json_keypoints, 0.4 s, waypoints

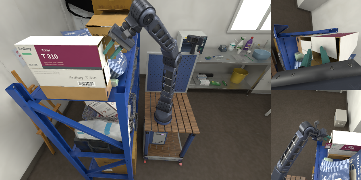R 502 -472 1774, 14 -68 -72, 15 -70 69, 28. Camera 1051 -310 2040, -75 -6 -66, -6 100 -2
{"arm": {"points": [485.2, -390.8, 1860.7, 498.9, -455.4, 1757.7, 506.1, -489.0, 1790.8]}}

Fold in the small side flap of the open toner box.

{"arm": {"points": [483.6, -394.9, 1860.4, 497.1, -459.7, 1757.5, 504.3, -493.3, 1790.7]}}
